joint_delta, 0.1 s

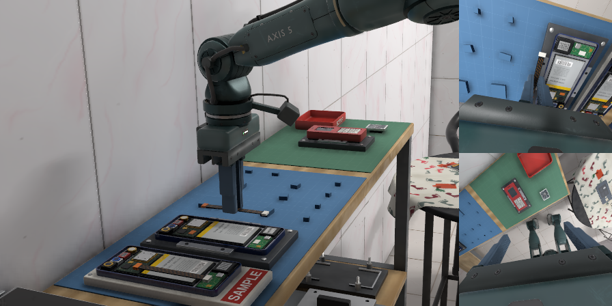R joints 125 7 -95 78 -56 97 -109, 415 30 282, 0 0 -100, 0 -100 0, 110. L joints -3 107 -18 91 108 -69 12, 356 566 42, 1 -1 -100, -28 96 -1, 9. Torso joints 353. Camera -260 1240 382, 65 -71 -28, -75 -66 -4

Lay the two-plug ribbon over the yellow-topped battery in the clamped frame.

L582510377450528514411497
